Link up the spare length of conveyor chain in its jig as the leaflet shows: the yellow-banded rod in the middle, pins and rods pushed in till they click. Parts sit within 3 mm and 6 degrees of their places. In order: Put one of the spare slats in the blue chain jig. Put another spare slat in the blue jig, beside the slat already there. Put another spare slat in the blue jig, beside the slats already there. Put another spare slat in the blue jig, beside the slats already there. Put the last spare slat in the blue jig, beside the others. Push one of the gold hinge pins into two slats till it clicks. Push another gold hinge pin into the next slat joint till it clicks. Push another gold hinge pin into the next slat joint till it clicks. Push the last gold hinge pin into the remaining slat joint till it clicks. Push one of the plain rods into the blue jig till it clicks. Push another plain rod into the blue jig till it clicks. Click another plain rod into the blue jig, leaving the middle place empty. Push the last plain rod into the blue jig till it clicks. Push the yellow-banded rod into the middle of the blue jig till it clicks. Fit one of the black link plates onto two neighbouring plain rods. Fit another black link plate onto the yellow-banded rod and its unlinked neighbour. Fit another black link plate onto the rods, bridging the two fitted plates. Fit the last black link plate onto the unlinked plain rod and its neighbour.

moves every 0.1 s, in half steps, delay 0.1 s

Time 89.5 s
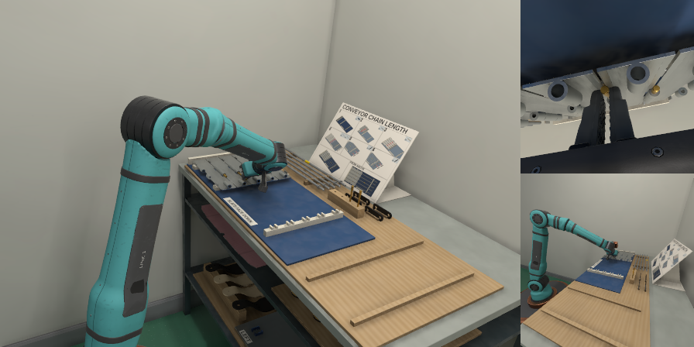C524 R495664614462564567413500451007

R475498539
R477498535
R477498533
R478498531
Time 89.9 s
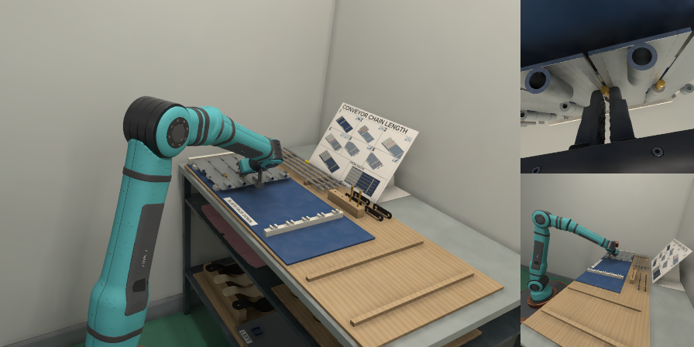C524 R492664619462565566413500451007

R480498530
R481498529
R485498522
hold
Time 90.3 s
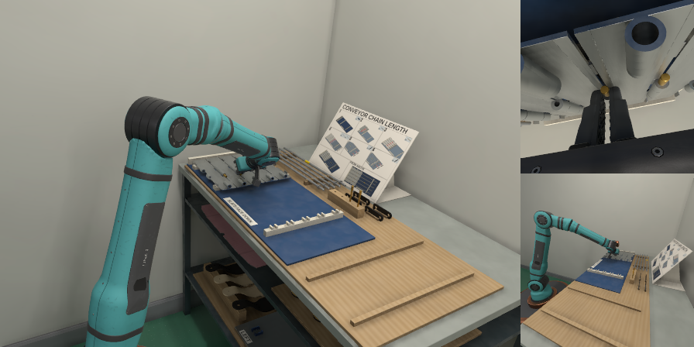C524 R490664623462565566413500451007

hold
R496498502
R500498496
hold
R499498495
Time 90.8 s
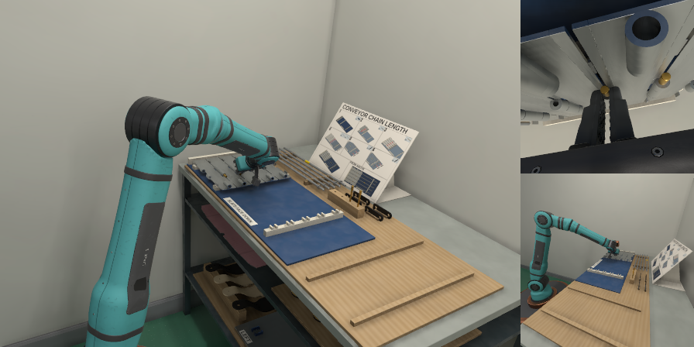C524 R490664623462564566413500451007

hold
R498498496
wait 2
R497498498500500500513
R496498500
